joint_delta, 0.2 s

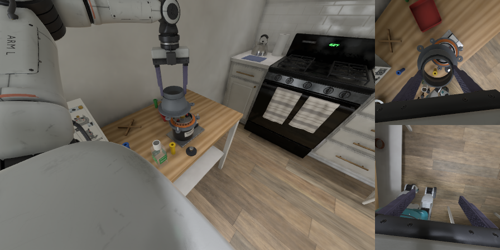R joints 139 52 -103 121 -51 97 -111, 314 -202 354, 0 0 -100, 0 -100 0, 128. L joints -25 124 25 86 120 -87 64, 445 457 307, 0 1 -100, 81 -59 0, 87. Torso joints 368. Base. Head 45 42. Camera 131 59 563, 53 52 -67, 71 -71 0

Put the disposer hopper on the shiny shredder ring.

R502502501504502500502500 L507497499505498498502490 B534500500
